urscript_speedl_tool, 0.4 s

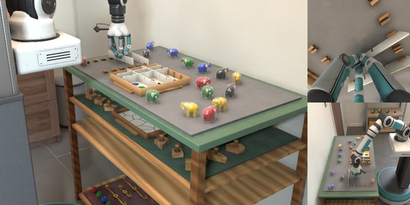R -161 469 1723, 0 100 0, 82 0 58, 10, tips 0 -8 148, 9 -2 151, 8 13 147, -8 13 147, -10 -2 149. Base. Camera 522, 0 38 92, 100 0 0

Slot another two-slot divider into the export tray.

speedl(in_tool([-0.104, -0.013, -0.094, -0.02, 0.00, -0.50]), a=5)
rq_move(255)
set_thumb([0.000, 0.000, 0.000])
set_index([0.001, 0.002, -0.003])
set_middle([0.000, 0.000, 0.000])
set_ring([0.000, 0.000, 0.000])
set_little([0.000, 0.000, 0.000])
set_base([0.000, 0.000, 0.000])
